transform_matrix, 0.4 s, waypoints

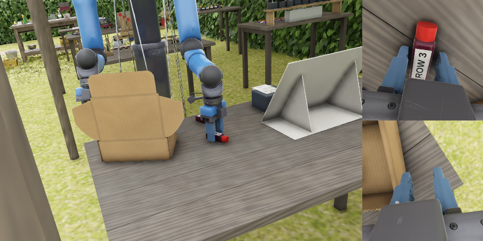R 491 -124 116, 31 1 -95, 2 -100 0, 31. L 480 315 21, -1 0 -100, 79 -61 0, 41. Base. Camera 1539 328 536, -91 -11 -39, -8 99 -11
right matrix: 0.951 0.016 0.308 0.491 0.015 -1.000 0.007 -0.124 0.308 -0.002 -0.952 0.116; gripper: 0.031
left matrix: 0.613 0.790 -0.005 0.480 0.790 -0.613 0.001 0.315 -0.002 -0.005 -1.000 0.021; gripper: 0.041
base: 0.000 0.000 0.000

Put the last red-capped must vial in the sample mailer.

right matrix: 0.951 0.016 0.308 0.491 0.015 -1.000 0.007 -0.123 0.308 -0.002 -0.951 0.116
left matrix: 0.617 0.787 -0.003 0.480 0.787 -0.617 0.003 0.316 0.001 -0.004 -1.000 0.015; gripper: 0.023
